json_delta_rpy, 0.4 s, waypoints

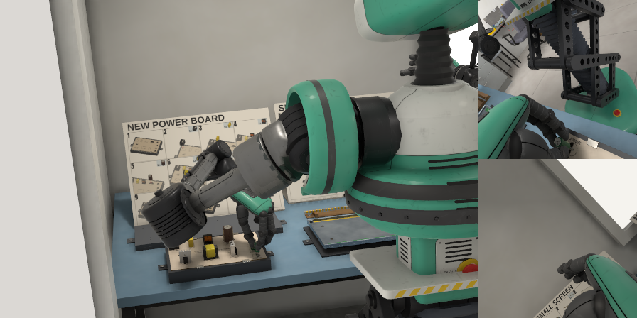R 528 -167 1207, 56 82 -5, 82 -56 11, 96, tips 15 -12 123, 21 106 124, 4 106 125, -13 107 122, -28 104 102. L 357 270 863, -4 0 -100, 62 78 -2, 4, tips 15 -38 125, 24 -57 126, 6 -57 125, -10 -43 56, -22 -42 51. Base. Camera -989 482 1505, 94 -13 -31, -16 -99 -6

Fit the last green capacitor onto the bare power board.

{"right": {"position": {"x": -0.5, "y": 0.6, "z": 0.3}, "rotation": {"roll": 0.0, "pitch": -0.1, "yaw": -0.1}}, "left": {"position": {"x": 0.0, "y": 3.9, "z": -3.5}, "rotation": {"roll": -0.5, "pitch": 1.3, "yaw": 1.0}, "grip": 0.00, "thumb": {"thumb_x": 1.2, "thumb_y": -8.3, "thumb_z": -2.4}, "index": {"index_x": -1.9, "index_y": 5.5, "index_z": -1.8}, "middle": {"middle_x": 0.0, "middle_y": 2.3, "middle_z": -1.1}, "ring": {"ring_x": -0.2, "ring_y": -0.3, "ring_z": -0.3}, "little": {"little_x": 0.4, "little_y": 0.0, "little_z": 0.0}}, "base": {"forward": 0.2, "left": 0.0, "turn_left": 0.0}}
